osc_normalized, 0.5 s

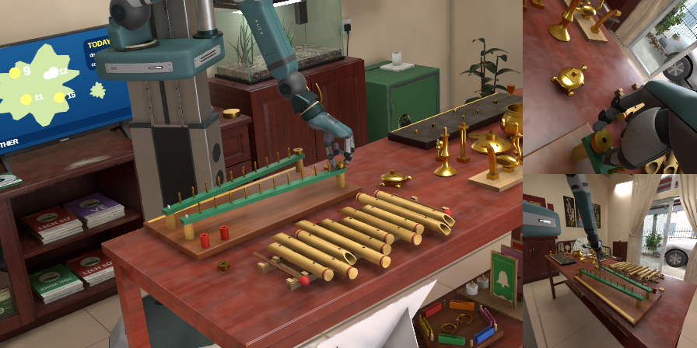R 135 595 873, 0 0 -100, 15 99 0, 1, tips 1 36 124, 29 59 125, 7 44 70. Base. Camera 1891 1069 1551, -87 -34 -36, -33 94 -10

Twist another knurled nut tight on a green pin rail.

[0.000, 0.000, 0.000, 0.000, 0.000, 0.000, 1.00, 0.045, -0.022, -0.008, -0.021, 0.016, -0.004, 0.000, 0.000, 0.000, 0.000, 0.000, 0.000]
